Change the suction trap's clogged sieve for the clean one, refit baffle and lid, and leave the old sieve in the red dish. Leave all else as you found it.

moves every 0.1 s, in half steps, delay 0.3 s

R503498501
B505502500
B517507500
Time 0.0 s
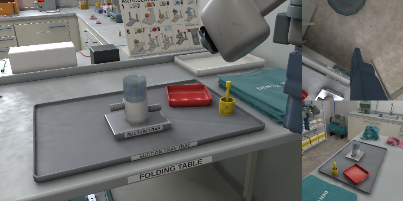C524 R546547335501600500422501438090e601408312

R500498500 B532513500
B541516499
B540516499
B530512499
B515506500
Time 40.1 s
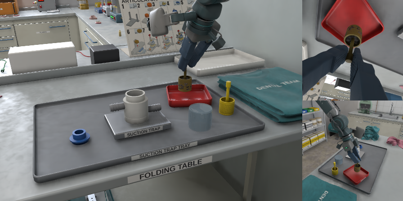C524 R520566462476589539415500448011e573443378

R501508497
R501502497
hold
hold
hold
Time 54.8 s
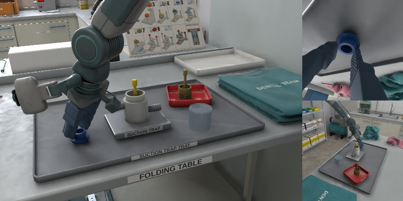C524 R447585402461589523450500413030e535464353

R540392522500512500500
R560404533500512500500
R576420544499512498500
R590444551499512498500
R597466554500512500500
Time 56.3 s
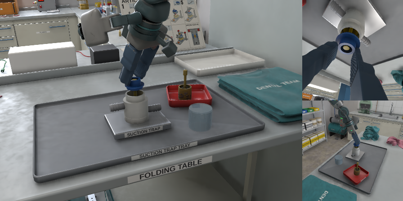C524 R481561422466589530434500425030e558437358

R502498499
R501500497
R501504497
R502506499
R503506501
R504506500
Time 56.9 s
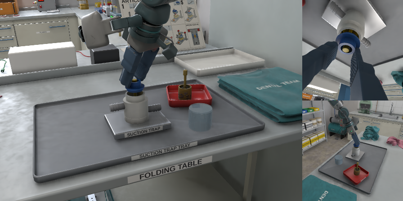C524 R481561422466589530434500425030e557438358

R503506498
R503508498
R502508499
R502508499
R502504499
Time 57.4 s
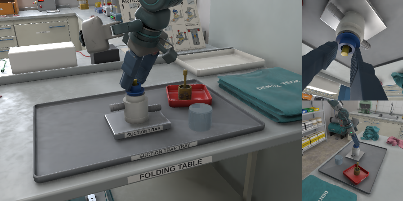C524 R481564422466589530434500425030e556439359

hold
R503496498
hold
hold
hold
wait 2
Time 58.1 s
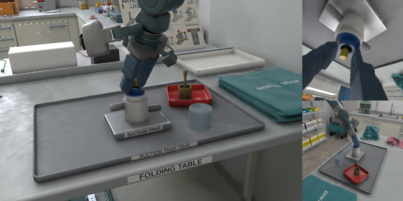C524 R481565422466589530434500425030e556440359

R502498499500500500512
hold
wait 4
R501478497
R500456493500500500535
R507438493499498498500
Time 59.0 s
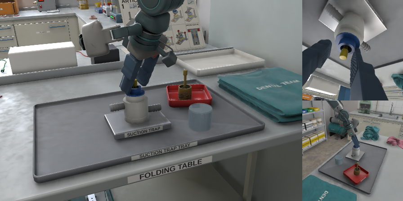C524 R481565421466589530434500425043e556440359

R523438492498498497500
R559458488492496488500
R593482478485492481500
R611500473482488476500
R617512472481486474500
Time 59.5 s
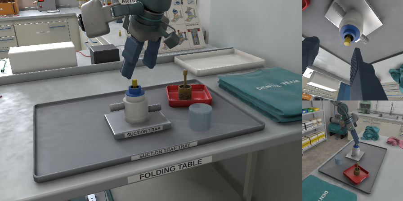C524 R483554420467590529435500424076e560434356

R617528472480488473500
R611542473479488471500
R592560476480488473500
R572574482484490475500
R543568489488492482500
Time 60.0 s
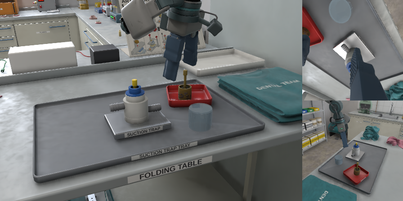C524 R508556414483598513442501418078e569428356

R518548495
R507522496
hold
hold
R502498499
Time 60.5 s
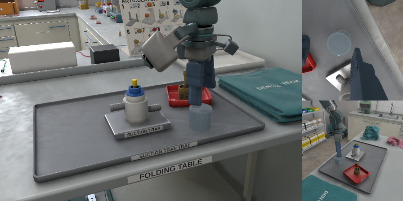C524 R523572411500600500449500414078e566435364

hold
hold
R502498499
hold
R499498498
hold
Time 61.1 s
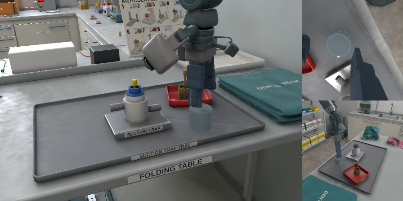C524 R524572410500600500449500414078e566435364

R502498499
hold
R502508499
R502524499
R502542499
R503552501500500500500
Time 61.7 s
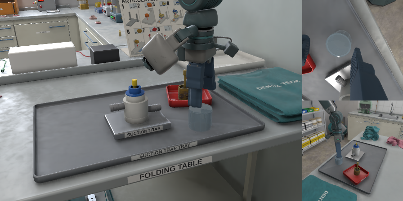C524 R523573410500600500449500414078e566435364

R504550502
R505534504
R505514504
hold
R503498501
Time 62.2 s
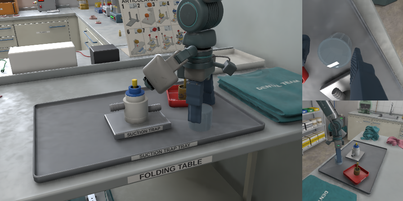C524 R524584411500600500449500414078e562442368

R502498499500500500460
R502498499500500500460
R502498499500500500460
hold
R502498499500500500460
R502498499500500500490
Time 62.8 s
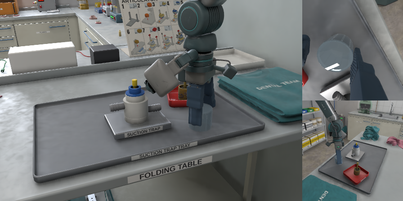C524 R524586411500600500449500414077e562444370

R501498497500500500490
R501498497500500500490
hold
R502498499
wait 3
R502478499
R500456500500498500500
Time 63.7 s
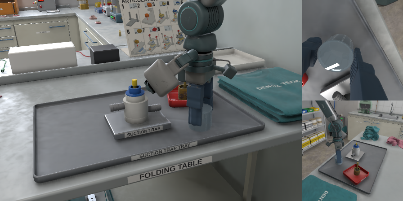C524 R524586411500600500449500414060e562444370

R497424499500492500500
R490406499500484500500
R476394499500480500500
R461396502500476500500
R438408504499474498500
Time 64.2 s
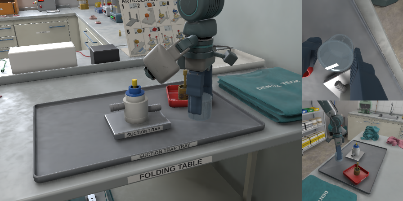C524 R523575412500600500452500412060e565439367

R421424506499474498500
R406446506500476500500
R397464507500476500500
R397486507500478500500
R407504508501480502500
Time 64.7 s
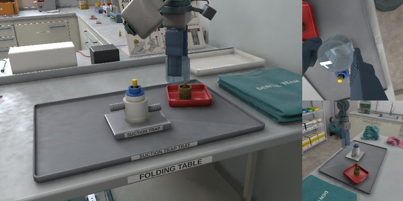C524 R509552413500600500473500404060e566432359

R437528505
R471542502501494502500
R493546500
R502538499
R504520500
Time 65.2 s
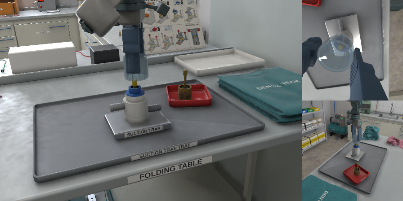C524 R486553415501600500488500401060e553444361

R504506500
hold
hold
hold
hold
R504496500
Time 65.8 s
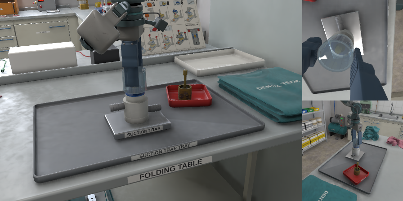C524 R486560415501600500489500401060e551449362

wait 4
R502500499
R502502499
R503506498
R503506498
R503506498
R502506499
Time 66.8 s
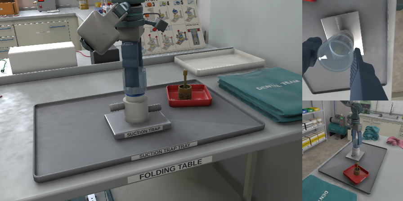C524 R486561415501600500489500401060e550449362

R503508501
R503508501
R504508500
R503504498
R503496498
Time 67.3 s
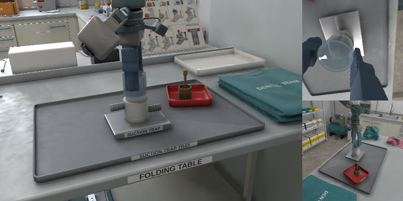C524 R486563415501600500489500401060e550450363

hold
hold
hold
hold
hold
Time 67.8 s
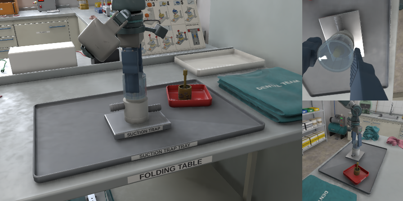C524 R486564415500600500489500401060e550450363

R499498498501518502500
R496498500501536502500
R489500502501558502500
R487500506501576502500
R483500511501596502500
R483500518501610502500
R486500523501616502500
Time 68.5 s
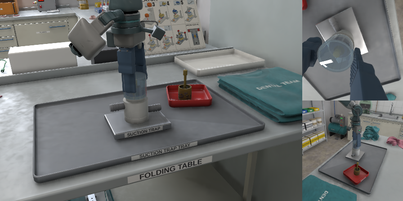C524 R484564415501600500460500408060e549452363

R491500527501618502500
R497500528501618502500
R504500528501616502500
R511500528501616502500
R516500528501616502500
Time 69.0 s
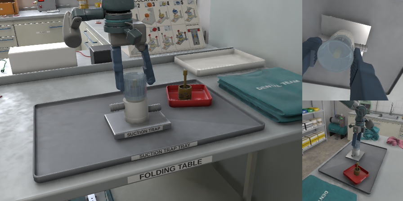C524 R479564421501600500401501483059e546458366

R522500524501618502500
R526500521501618502500
R530500514501616502500
R533500510501616502500
R534500504501616502500
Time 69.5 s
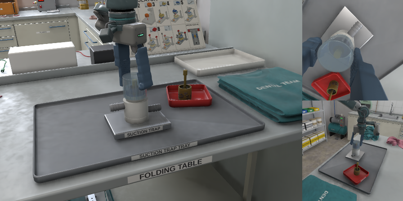C524 R482564427501600499436501576059e547462370

R535500499501612502500
R528500496501592502500
R522500493501566502510
R514500496501536502500
hold
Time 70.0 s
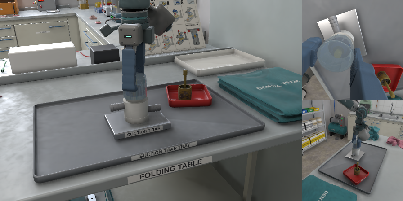C524 R488565429500600499531500595060e551458371

hold
R502496499500494500500
R499496506502476499500
R494496509502454499500
R484498508500422500500
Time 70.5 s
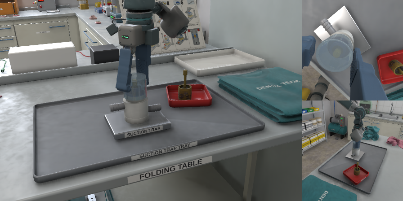C524 R490565428500600500551500586070e552455370

R474498505500398500500
R470496498502386499500
R470496491502384499500
R472496482500384500500
R477498479501384502500
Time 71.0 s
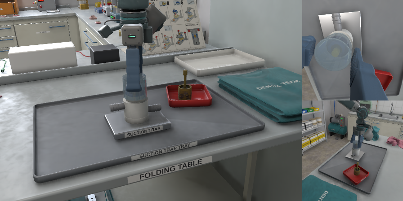C524 R486565430500600500492500600070e550459371

R483498473501384502500
R488496470500384500500
R494496468500384500500
R498496468500382500500
R507496467500382500500
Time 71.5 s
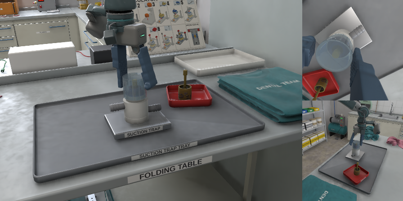C524 R479565425500600500410500543070e547462369

R514496467500384500500
R522498471500384500500
R525496476500384500500
R531496482499384498500
R533496488499384498500
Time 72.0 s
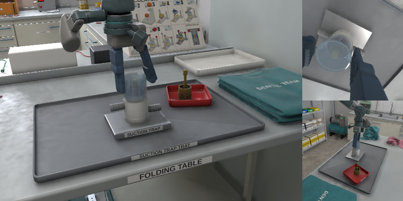C524 R479565418500600500412500452070e546457365

R536498493500384500500
R536496500500384500500
R535496506501384497500
R532496513501384497500
R529498519501384497500
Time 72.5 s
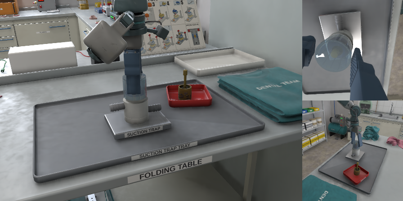C524 R487565414500600500508500400070e550449363

R525498524500384500500
R519498529500384500500
R512498530502382499500
R506498532502382499500
R498496530502388499500
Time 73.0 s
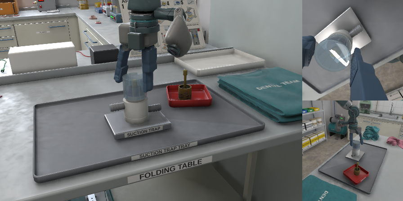C524 R494565419500600500590500456070e554447365

R494496523502408499500
R493496514502434499500
R496498505502464499500
hold
hold
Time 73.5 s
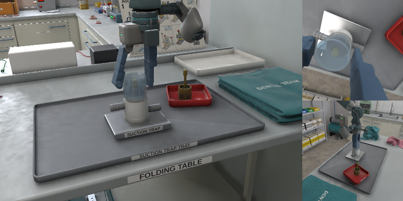C524 R494565426500600500588500547070e554451369

hold
R501496497
R498496497501500502460
R498498497501500502460
R501498497500500500460
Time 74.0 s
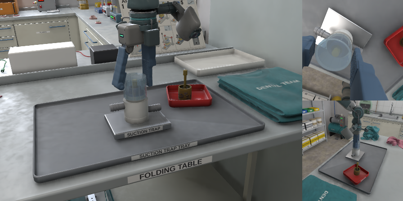C524 R493565426501600500583499556070e553452369

R501498497500500500460
R503498498500504500490
R506498494500524500490
R508500487498552501490
R509500480498582501500
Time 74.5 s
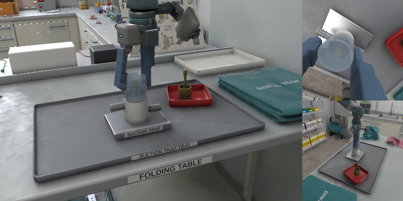C524 R492565426500600501583500556059e553452369

R507500474498602501500
R502500470498614501500
R498500471498616501500
R491500472498616504500
R486500475498616504500
